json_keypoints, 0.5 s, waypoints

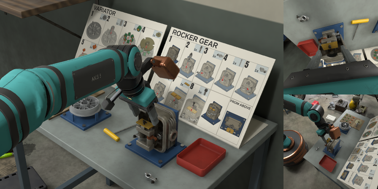R 738 175 144, 40 -2 -92, 5 100 0, 63. Camera -2 -428 756, 67 56 -49, 64 -77 0
{"arm": {"points": [690.4, 177.7, 254.2, 736.1, 133.6, 144.3, 740.0, 216.5, 144.0]}}

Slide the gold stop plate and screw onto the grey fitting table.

{"arm": {"points": [687.4, 177.6, 240.3, 736.4, 133.6, 131.8, 740.2, 216.5, 131.6]}}
